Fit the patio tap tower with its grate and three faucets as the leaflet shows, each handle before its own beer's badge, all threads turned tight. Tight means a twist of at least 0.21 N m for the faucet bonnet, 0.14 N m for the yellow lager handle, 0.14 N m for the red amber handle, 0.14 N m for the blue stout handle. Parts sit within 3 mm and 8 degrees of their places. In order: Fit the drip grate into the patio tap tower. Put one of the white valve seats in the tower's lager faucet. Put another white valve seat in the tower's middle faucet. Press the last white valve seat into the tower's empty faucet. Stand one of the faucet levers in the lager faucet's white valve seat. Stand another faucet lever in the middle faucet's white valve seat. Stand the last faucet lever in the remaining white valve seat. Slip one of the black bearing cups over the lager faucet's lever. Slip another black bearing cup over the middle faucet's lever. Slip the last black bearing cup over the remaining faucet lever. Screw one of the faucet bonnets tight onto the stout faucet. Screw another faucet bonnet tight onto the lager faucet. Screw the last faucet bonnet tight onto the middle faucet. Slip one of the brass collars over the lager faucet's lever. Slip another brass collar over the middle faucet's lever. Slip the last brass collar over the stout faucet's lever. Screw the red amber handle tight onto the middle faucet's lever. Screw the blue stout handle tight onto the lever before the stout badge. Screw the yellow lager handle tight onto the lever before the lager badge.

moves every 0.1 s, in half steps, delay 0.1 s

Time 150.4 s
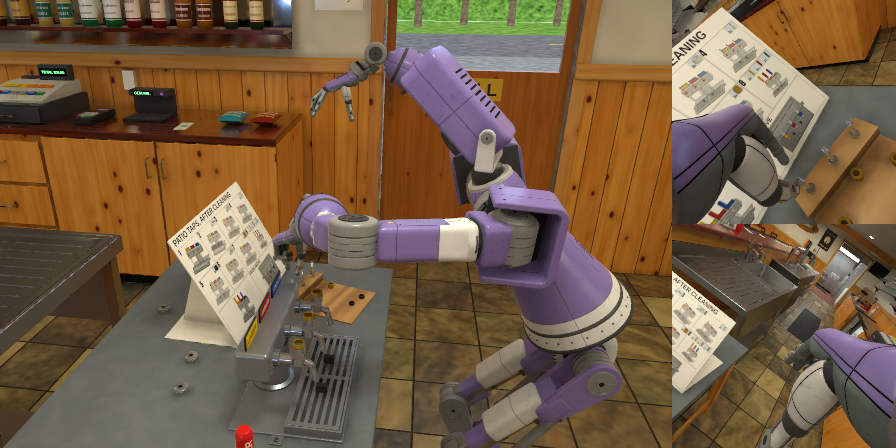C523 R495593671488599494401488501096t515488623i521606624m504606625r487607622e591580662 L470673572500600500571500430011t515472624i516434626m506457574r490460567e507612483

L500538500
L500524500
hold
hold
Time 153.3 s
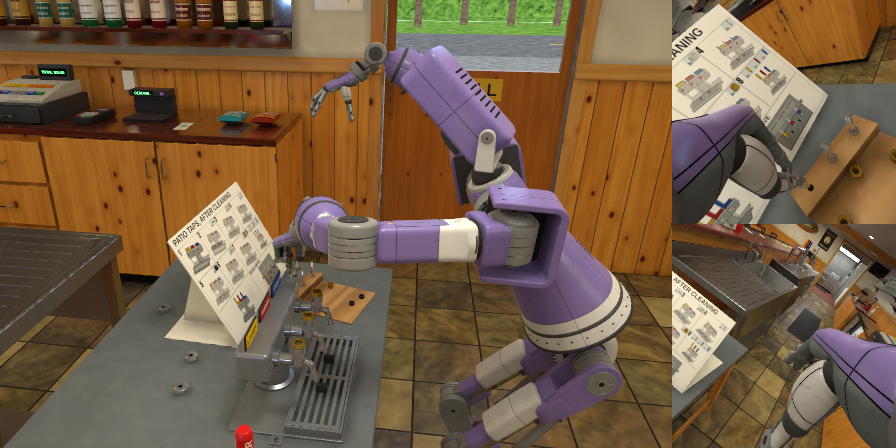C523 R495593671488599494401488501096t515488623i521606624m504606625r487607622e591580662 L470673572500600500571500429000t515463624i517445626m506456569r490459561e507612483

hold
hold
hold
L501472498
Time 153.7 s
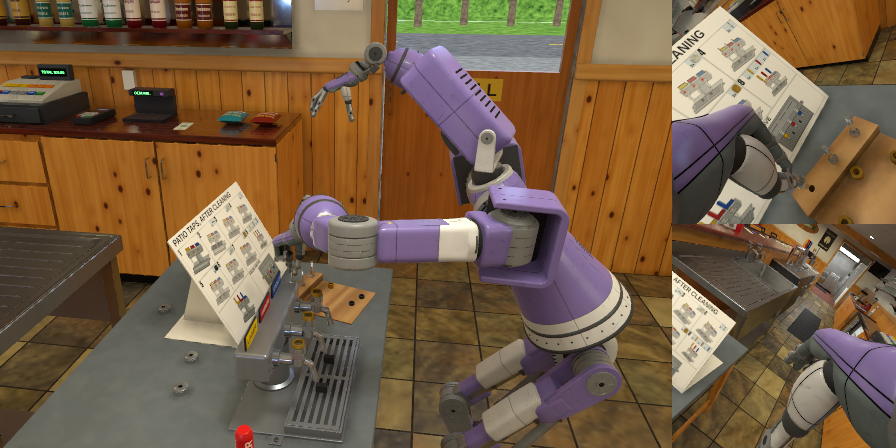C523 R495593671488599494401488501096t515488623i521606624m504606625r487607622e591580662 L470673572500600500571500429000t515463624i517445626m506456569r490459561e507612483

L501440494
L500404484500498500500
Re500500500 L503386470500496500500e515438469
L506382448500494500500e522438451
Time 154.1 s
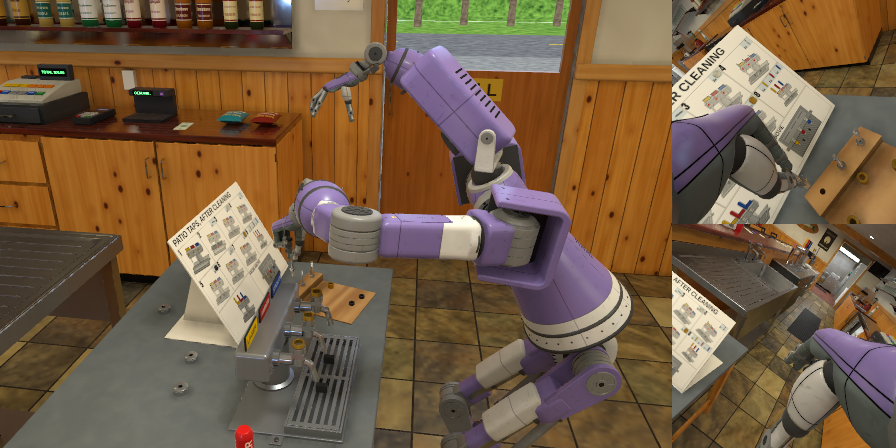C523 R495593671488599494401488501096t515488623i521606624m504606625r487607622e591580662 L470659570500600500571500430000t515463624i517445626m506456569r490459561e507607481

L508386427500492500500e531440435
L511408406500488500500
L512426390500486500500
L514452378500486500500
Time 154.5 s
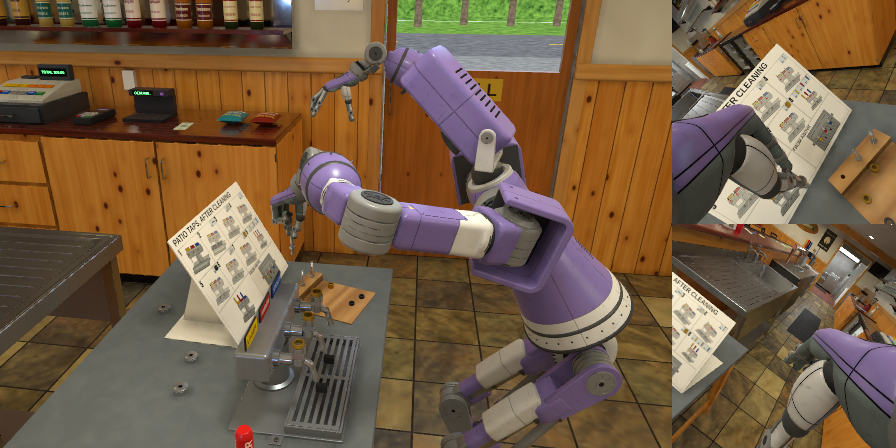C523 R495593671488599494401488501096t515488623i521606624m504606625r487607622e591580662 L472638554499600501576501435000t515463624i517445626m506456569r490459561e513595468

L513462368500486500500
L515474365500486500500e570506401
L513482364498484499500e575508409
L516488363498484499500
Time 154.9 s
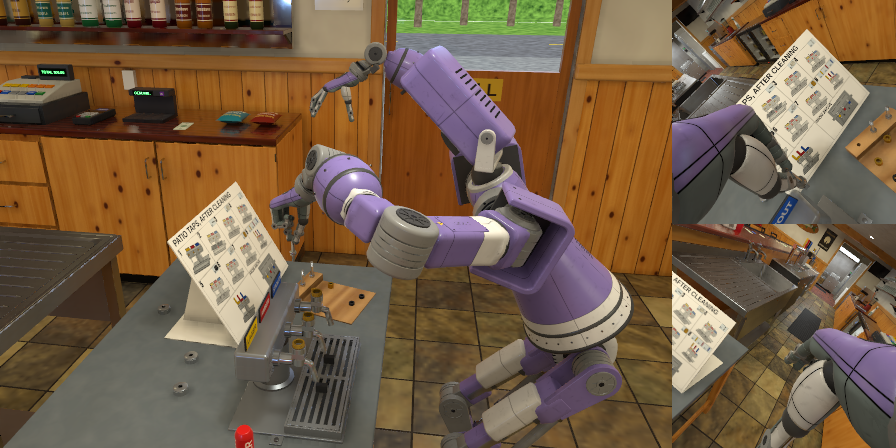C523 R495593671488599494401488501096t515488623i521606624m504606625r487607622e591580662 L475631528498600501582503443000t515463624i517445626m506456569r490459561e525595448

L515490365500484500500
L514494366500484500500
L514496366500484500500
L515498365498484499500
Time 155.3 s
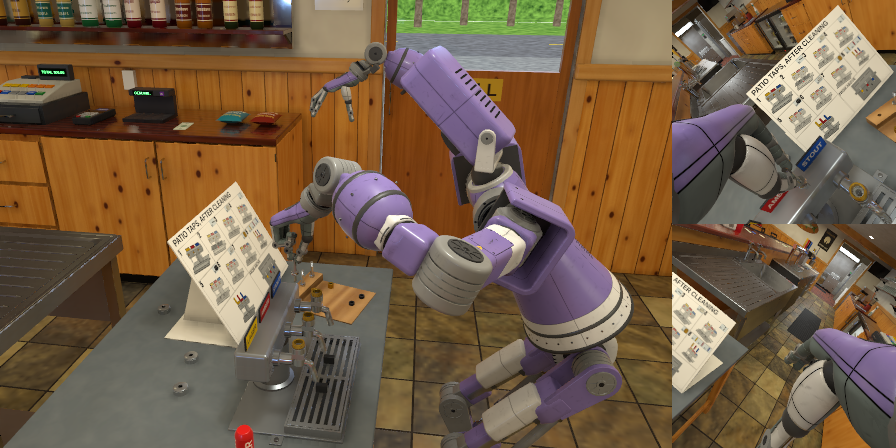C523 R495593671488599494401488501096t515488623i521606624m504606625r487607622e591580662 L478629500497600501588503453000t515463624i517445626m506456569r490459561e542601432

L515500365498484499500
L513508368500486500500
L513520384500488500500
L509538421500490500500
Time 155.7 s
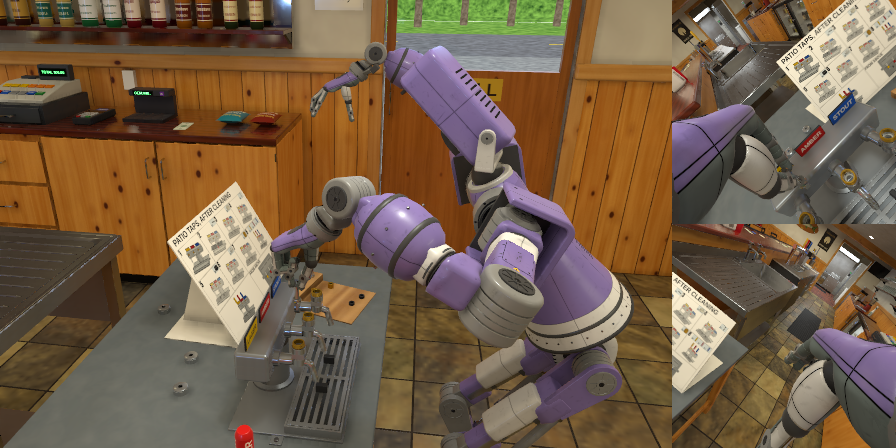C523 R495593671488599494401488501096t515488623i521606624m504606625r487607622e591580662 L481629473497600501592504462000t515463624i517445626m506456569r490459561e559608423

L503548465
L498536495
L500516500498500499500
hold
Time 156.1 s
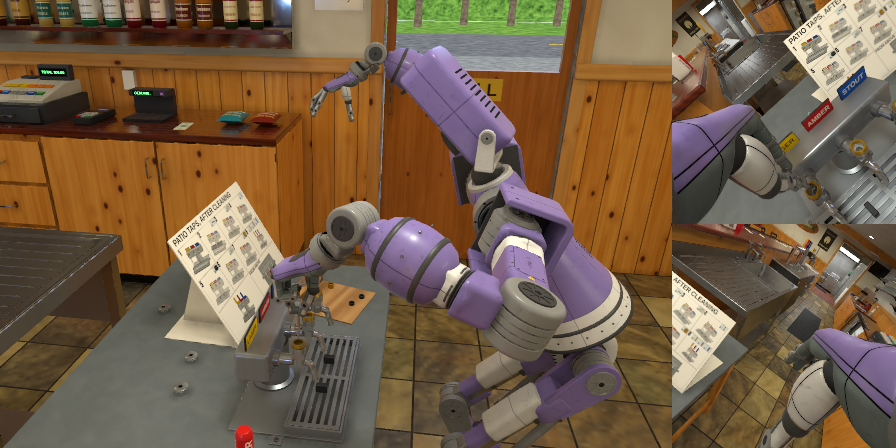C523 R495593671488599494401488501096t515488623i521606624m504606625r487607622e591580662 L481637466497600501594504465000t515463624i517445626m506456569r490459561e566612420

L500500500
hold
L500506500499502502500
L502512501501502503500
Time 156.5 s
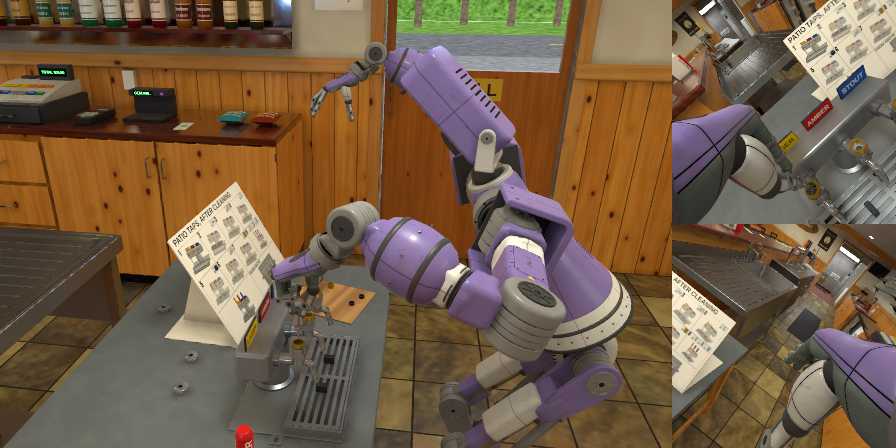C523 R495593671488599494401488501096t515488623i521606624m504606625r487607622e591580662 L481637466497600501594503465000t515463624i517445626m506456569r490459561e566612420

L502514501
L500512500
hold
hold
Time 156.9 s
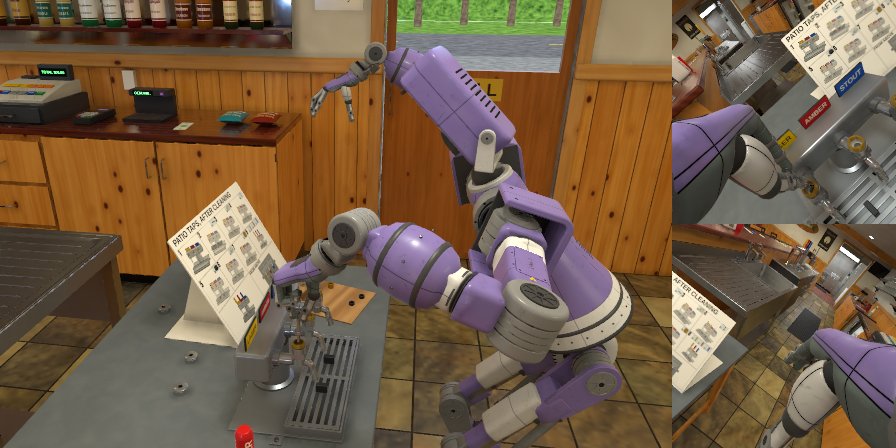C523 R495593671488599494401488501096t515488623i521606624m504606625r487607622e591580662 L481640466496600501593504464000t515463624i517445626m506456569r490459561e568613420

hold
L502508501t502496499m500500499r500499499
L502516501
L500520500
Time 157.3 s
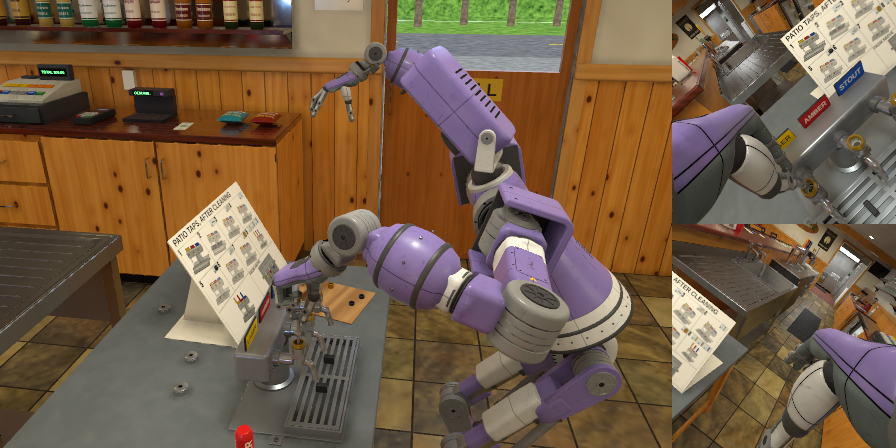C523 R495593671488599494401488501096t515488623i521606624m504606625r487607622e591580662 L482641466496600501593504464000t515463624i517445626m506456568r490459561e568613420

L500518500
L500518500
L498518499
L498518499
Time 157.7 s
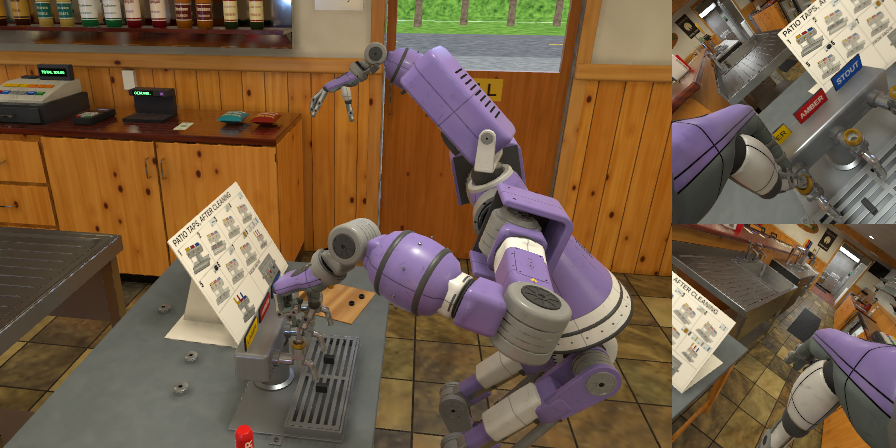C523 R495593671488599494401488501096t515488623i521606624m504606625r487607622e591580662 L481645466496600501593504464000t516463625i517445626m506456568r490459560e569613420

L500518500
L502512501
hold
hold
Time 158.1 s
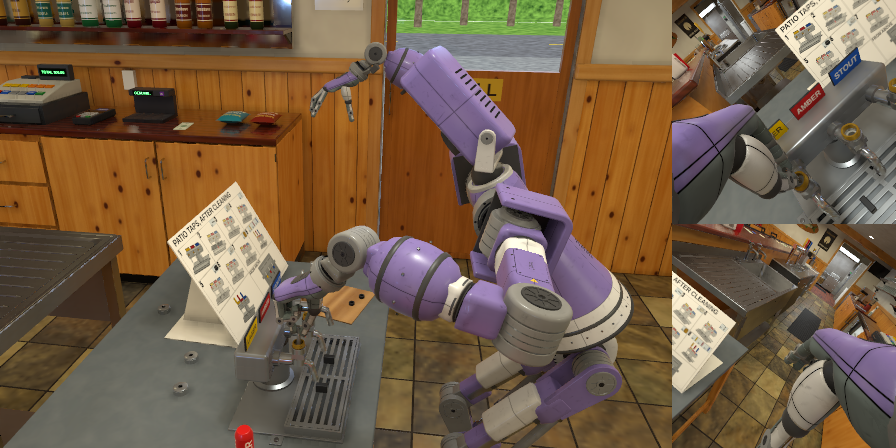C523 R495593671488599494401488501096t515488623i521606624m504606625r487607622e591580662 L481647466496600501593504464000t516463625i517445626m506456568r490459560e569614420

hold
L498500499500502500500t500498499i500502499
Lt499500500i500501500
Lt500501500i500499500
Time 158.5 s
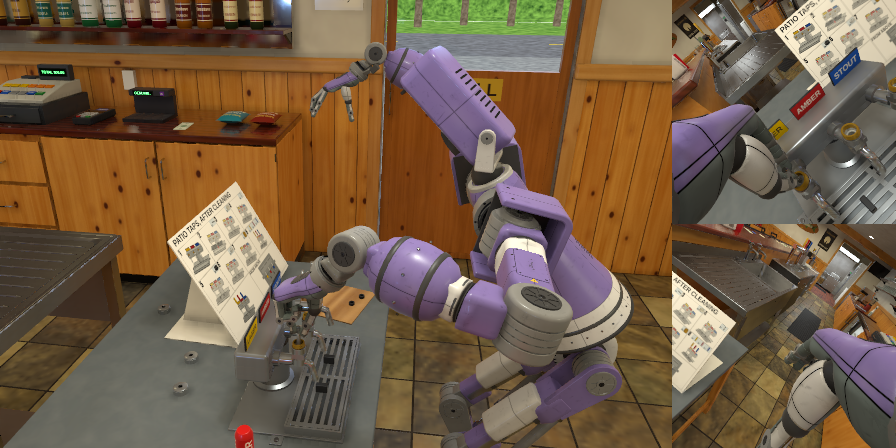C523 R495593671488599494401488501096t515488623i521606624m504606625r487607622e591580662 L481647466496600501593504463000t516464624i516445626m506456568r490459560e569614420

L500498500t500502500i500498500
L500484500t501502500i500497500
L500468500t501503500i500497500
L502460501t500508500i499491500m500500502r500501502
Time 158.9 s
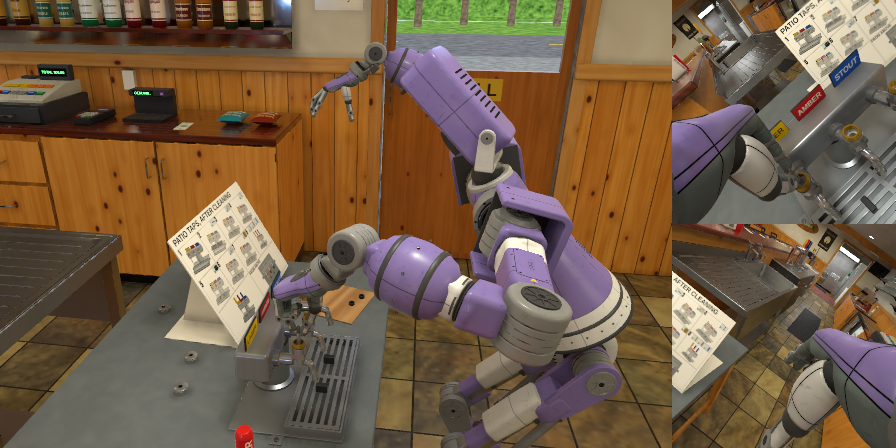C523 R495593671488599494401488501096t515488623i521606624m504606625r487607622e591580662 L481645466496600501593504463002t516466625i516442626m506456568r490459560e569614420

L500462500t499506500r500501504
L500474500m500499503r500501504
Lm500500502r500500503
Lm500500502r500500502
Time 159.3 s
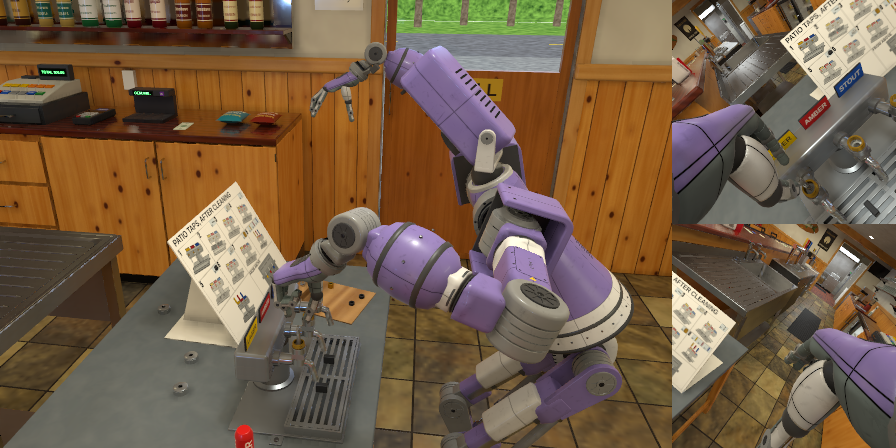C523 R495593671488599494401488501096t515488623i521606624m504606625r487607622e591580662 L481639466496600501593504463012t515472625i516434626m506456571r490460564e568613420

Lm500500502
L499498502t500499500i500501500m500500502
L498486520500504500500
L498476542500512500500m500500501
L496482578498524499500
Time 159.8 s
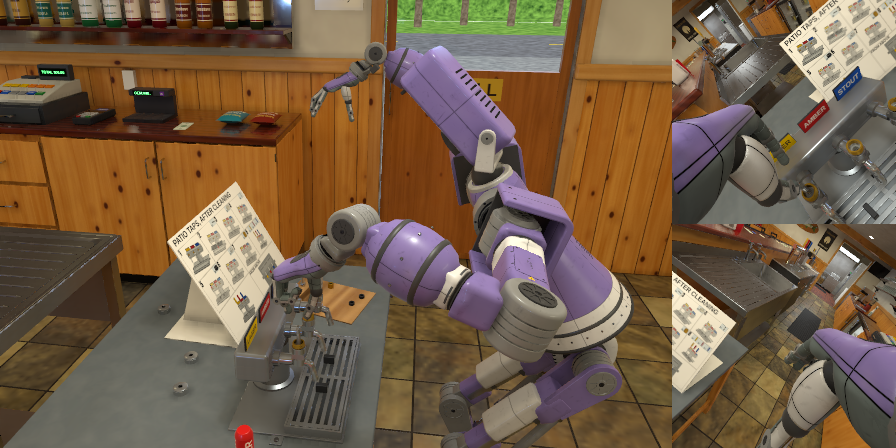C523 R495593671488599494401488501096t515488623i521606624m504606625r487607622e591580662 L481637468496600501592505462012t515472625i516434626m506456573r490460566e567612420

L493496608498534499500
L494508624501538498500
L493514626501540498500
L493518629501540498500e421482541
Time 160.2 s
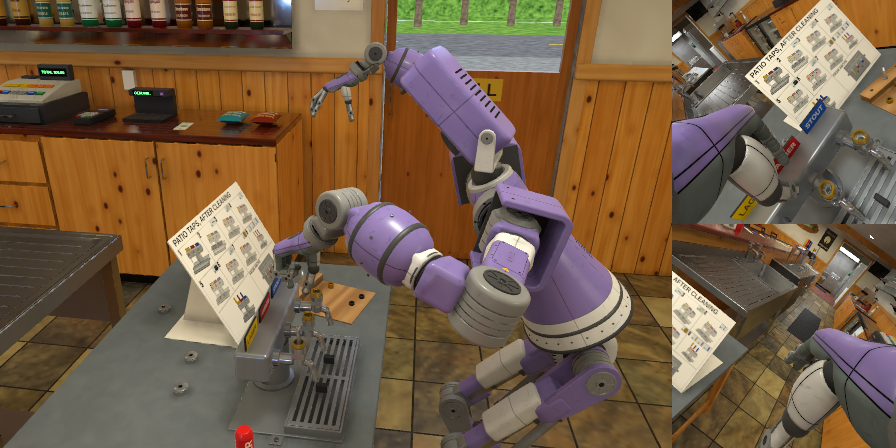C523 R495593671488599495401488501096t515488623i521606624m504606625r487607622e591580662 L480637490497600502581503441011t515472625i516435626m507456574r490460566e555609424

L493520629500540500500
L494522627500538500500
L494526627500540500500
L494530624500538500500e419498572
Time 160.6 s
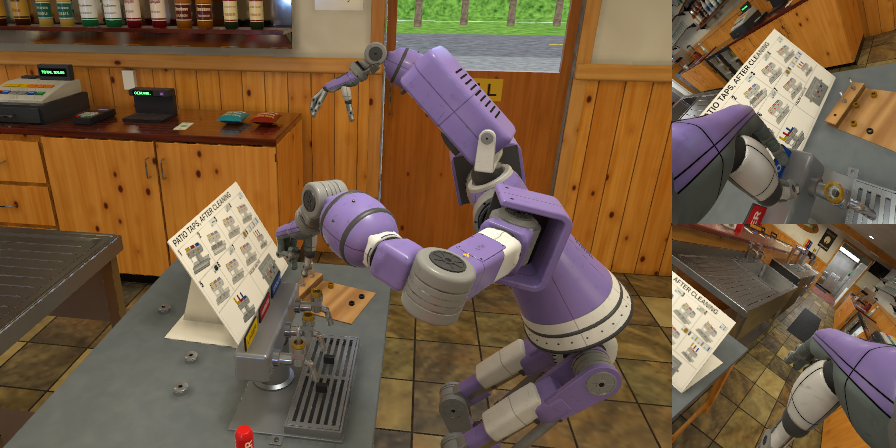C523 R495593671488599495401488501096t515488623i521606624m504606625r487607622e591580662 L479641516498600501561502421011t515471625i516435626m507456574r490460566e538606434

L494532624500538500500e422498580
L494534624500538500500e424502588
L493536621500538500500
L494540620500538500500
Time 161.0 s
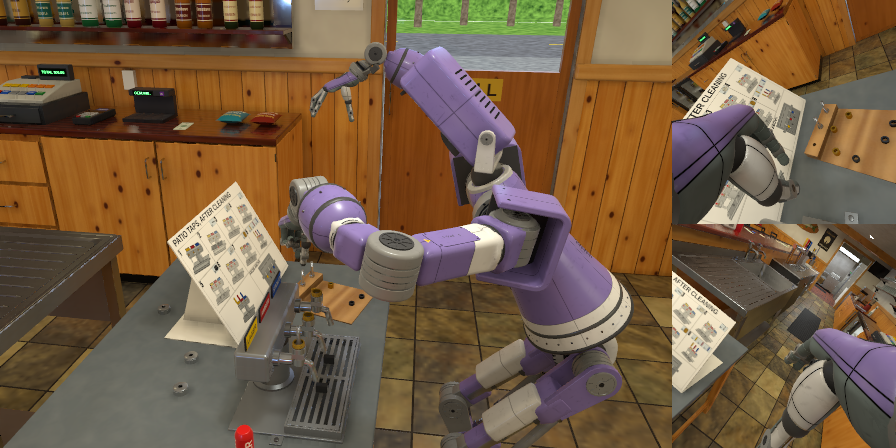C523 R495593671488599495401488501096t515488623i521606624m504606625r487607622e590580662 L478648541499600501538501407011t515471625i516435626m507456574r490460566e521606450

L495544622500538500500
L495550618500536500500e455530608
L494554615500536500500e463530617
L494562611499534502500e473536615
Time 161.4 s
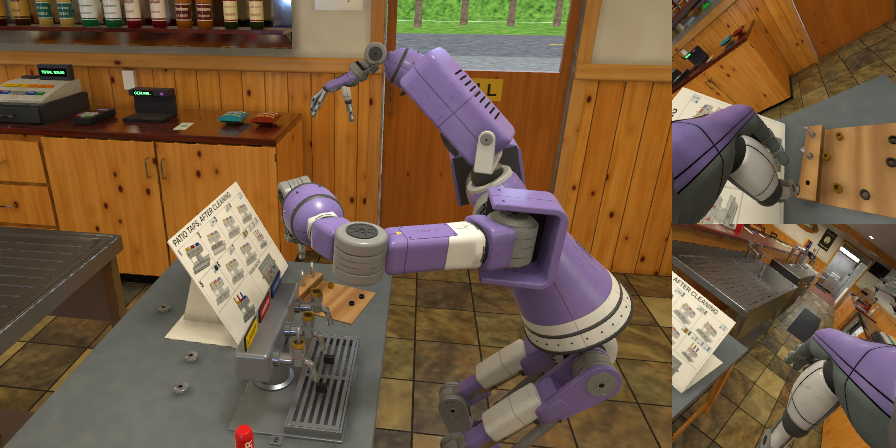C523 R495593671488599495401488501096t515488623i521606624m504606625r487607622e590580662 L477657566500600500512500401011t515471625i516435626m507456574r490460566e510612472

L495566600499530502500e484540608
L497564572499522502500
L496548541502512501500
L497532514502504501500
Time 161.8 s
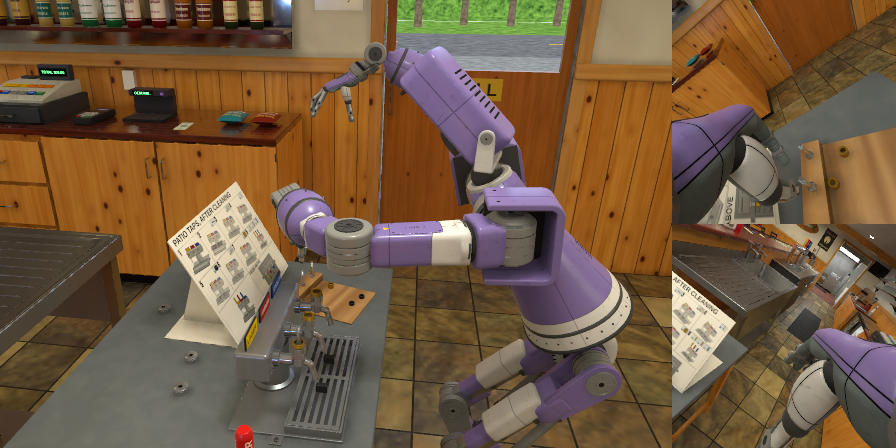C523 R495593671488599494401488501096t515488623i521606624m504606625r487607622e591580662 L476669584500600499493499400011t515471625i516435626m507456574r490460566e506619494

hold
hold
hold
L500522500
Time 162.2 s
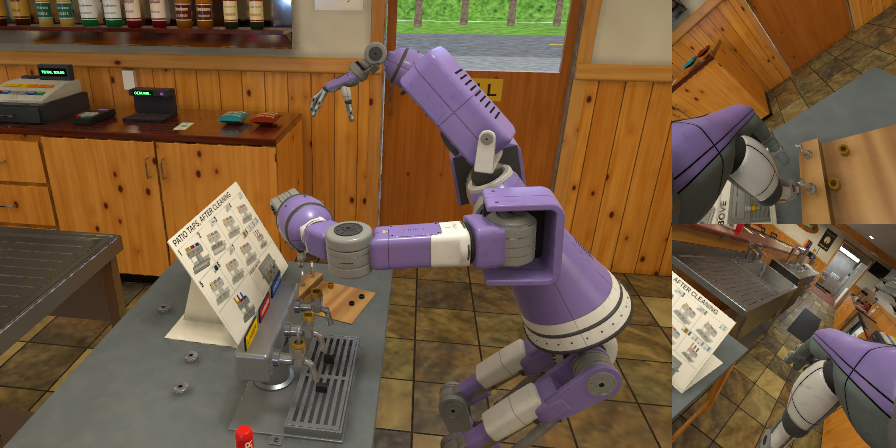C523 R495593671488599494401488501096t515488623i521606624m504606625r487607622e591580662 L476672585500600500492500400011t515471625i516435626m507456574r490460566e506622496

L500542500
L500550500
L500538500
L500524500
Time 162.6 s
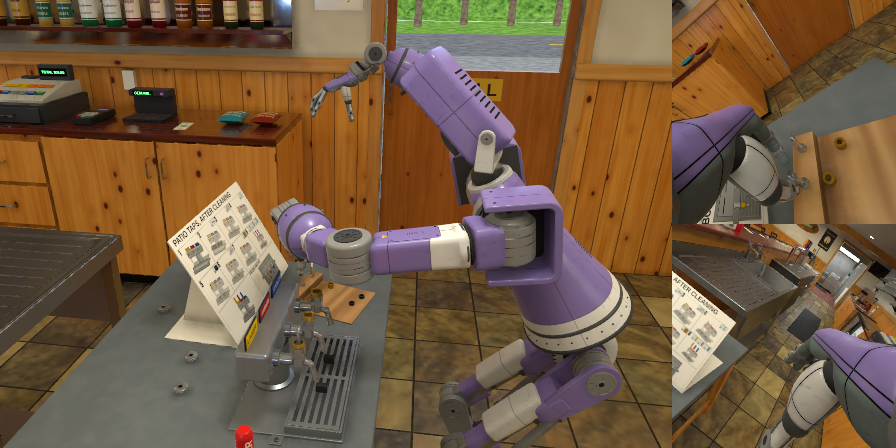C523 R495593671488599494401488501096t515488623i521606624m504606625r487607622e591580662 L476679585500600500492500400011t515471625i516435626m507456574r490460566e506626497

hold
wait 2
Lt500495500i500507500
hold
Lt500495500i501508500
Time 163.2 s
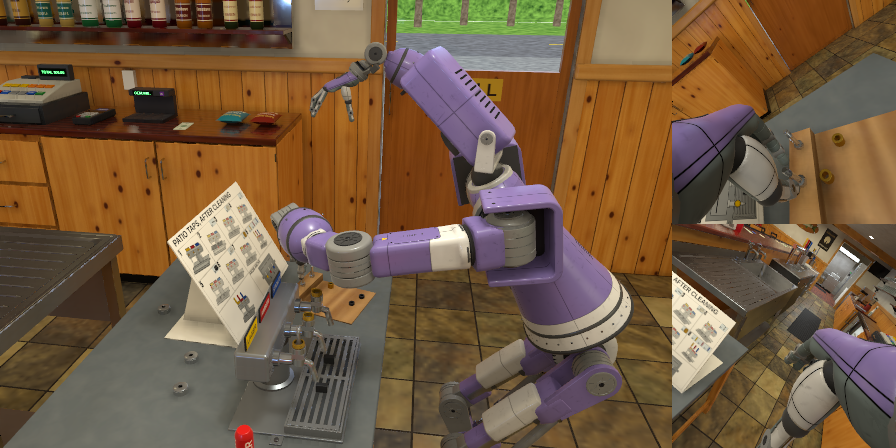C523 R495593671488599494401488501096t515488623i521606624m504606625r487607622e591580662 L476681585500600500492500400010t515471625i516436626m507456574r490460566e506627497

Lt500495500i501508500
Lt500495500i501507500
Lt500495500i501506499
Lt500497499i501506498
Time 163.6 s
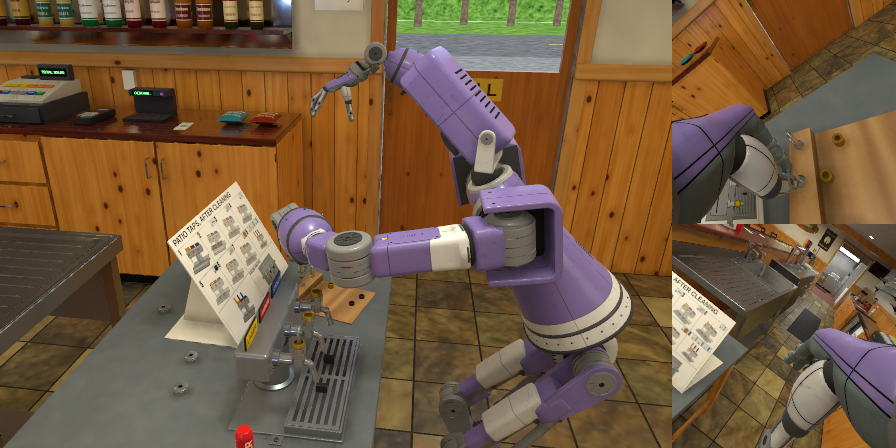C523 R495593671488599494401488501096t515488623i521606624m504606625r487607622e591580662 L476681585500600500492500400000t515465625i516445627m506456574r490460566e506627497

Lt500495498i501507498m500500498r500500498
Lm500500497r500500497
Lm500500497
Lm500500497r500500497
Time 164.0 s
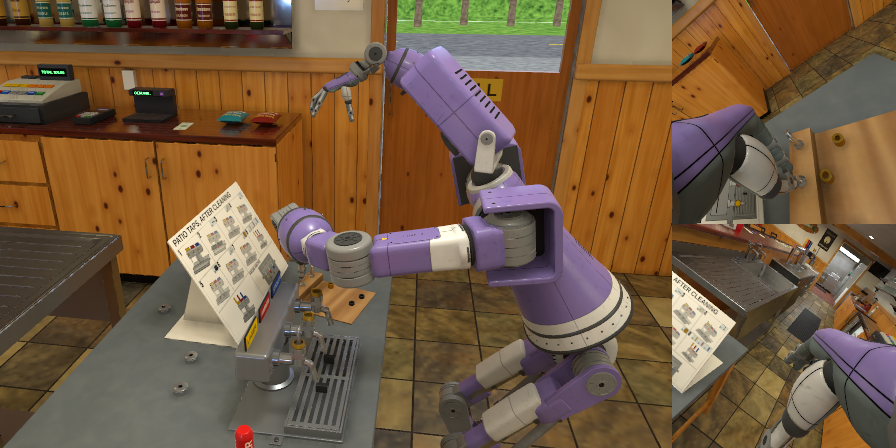C523 R495593671488599494401488501096t515488623i521606624m504606625r487607622e591580662 L476681585500600500492500400000t515465625i517446626m507456572r490460564e506627497

hold
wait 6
L500498500
L500494500
L500488500
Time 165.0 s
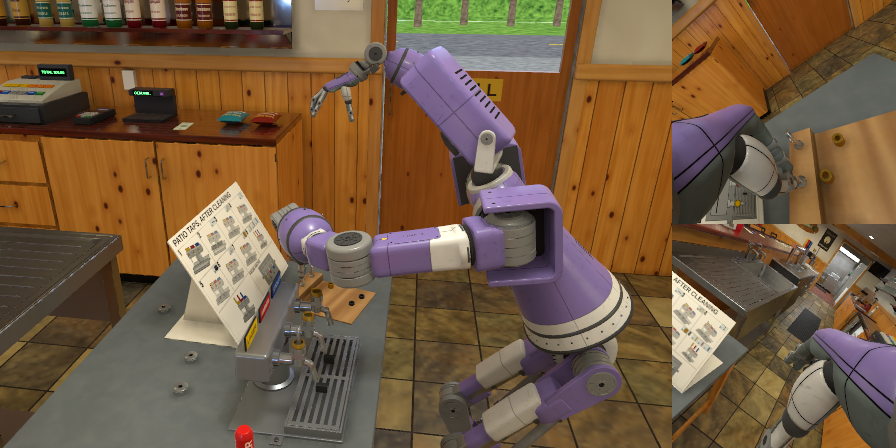C523 R495593671488599494401488501096t515488623i521606624m504606625r487607622e591580662 L476681585500600500492500400000t515465625i517446626m507456569r490460561e506627497

L500480500
L502476501
L500470500e496478503
L500472500t501495498m500500499r500499499
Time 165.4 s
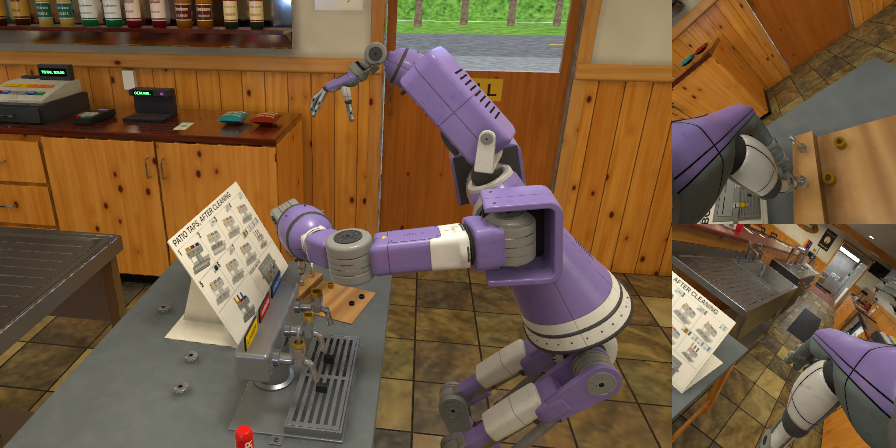C523 R495593671488599494401488501096t515488623i521606624m504606625r487607622e591580662 L476678585500600500492500400000t515465625i517446626m507456569r490460561e506626497

L500476500
L502486501
L500492500
hold
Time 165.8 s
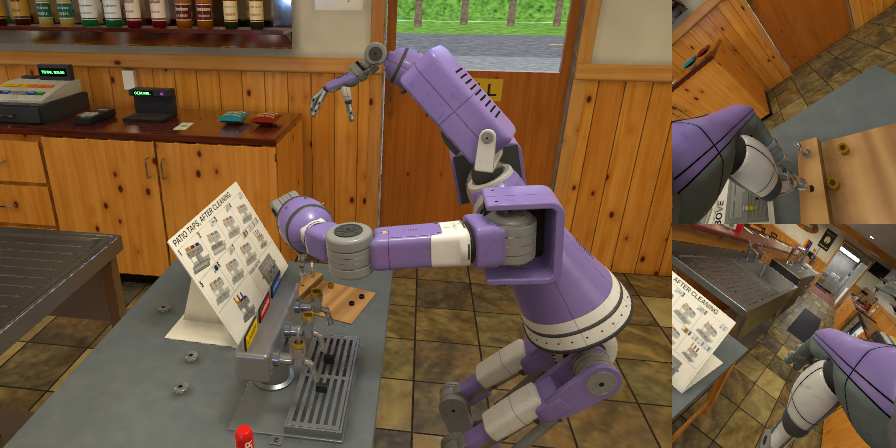C523 R495593671488599494401488501096t515488623i521606624m504606625r487607622e591580662 L476673585500600500492500400000t515465624i517446626m507456568r490459560e506622496

hold
hold
L500476491
L503452479
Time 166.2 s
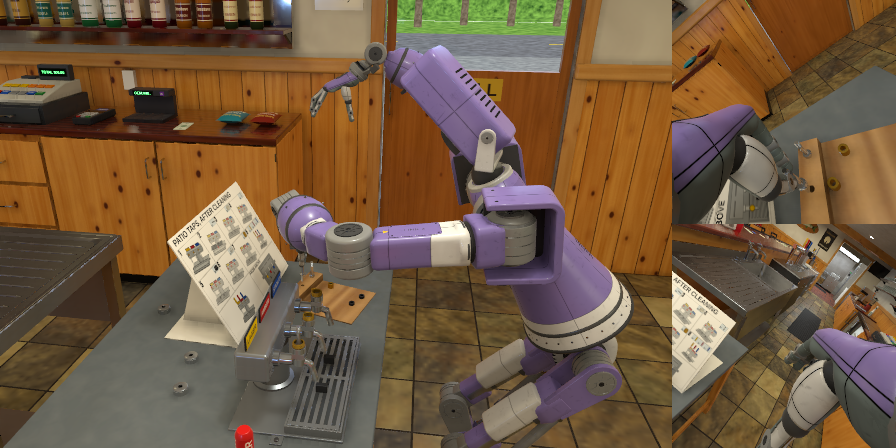C523 R495593671488599494401488501096t515488623i521606624m504606625r487607622e591580662 L476673585500600500492500400000t515465624i517446626m507456568r490459560e506622496

L503428454500496500500
L506420430502494501500e505456425
L508416411503492499500e512456406
L511422401503492499500e520462406
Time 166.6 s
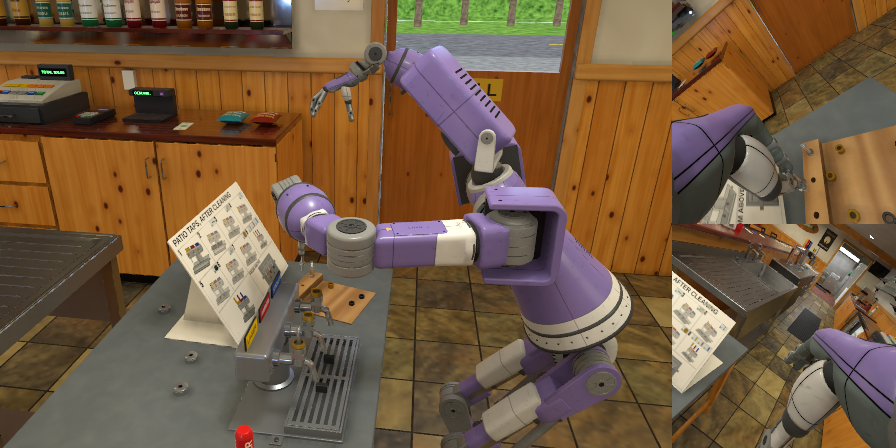C523 R495593671488599494401488501096t515488623i521606624m504606625r487607622e591580662 L477658574499600501495501400000t515465624i517446626m507456568r490459560e506616487

L511430397501492498500e527474405
L508436393503492499500e534476405
L510446387502492496500e542484407
Re502494501 L510444387503492499500e549482411
